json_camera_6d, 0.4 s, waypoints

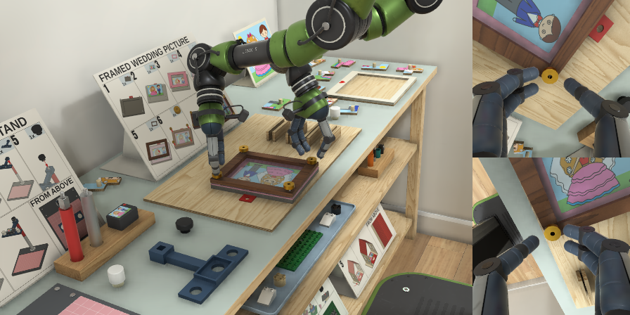R 181 -18 1408, 9 90 43, -71 -25 66, 31, tips 0 -24 145, 12 24 147, -12 24 147. L -47 15 1380, 8 90 43, 0 44 -90, 32, tips 0 25 146, 12 -24 146, -12 -24 146. Base. Camera 684, -8 -90 -44
{"right": {"position": [0.181, -0.018, 1.408], "rotation": [-0.699, 0.365, -0.616, -0.711, -0.251, 0.657], "gripper": 0.031, "thumb": [0.000, -0.024, 0.145], "index": [0.012, 0.024, 0.147], "middle": [-0.012, 0.024, 0.147]}, "left": {"position": [-0.047, 0.015, 1.380], "rotation": [0.997, -0.068, -0.033, -0.001, 0.435, -0.900], "gripper": 0.032, "thumb": [0.000, 0.025, 0.146], "index": [0.012, -0.024, 0.146], "middle": [-0.012, -0.024, 0.146]}, "base": [0.000, 0.000, 0.000]}

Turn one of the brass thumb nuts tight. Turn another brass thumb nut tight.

{"right": {"position": [0.181, -0.002, 1.416], "rotation": [-0.698, 0.358, -0.620, -0.712, -0.258, 0.653], "gripper": 0.030, "thumb": [0.000, -0.024, 0.145], "index": [0.012, 0.023, 0.147], "middle": [-0.012, 0.024, 0.147]}, "left": {"position": [-0.046, 0.031, 1.388], "rotation": [0.997, -0.074, -0.036, 0.000, 0.445, -0.895], "gripper": 0.032, "thumb": [0.000, 0.025, 0.145], "index": [0.012, -0.024, 0.146], "middle": [-0.012, -0.023, 0.147]}, "base": [0.000, 0.000, 0.000]}
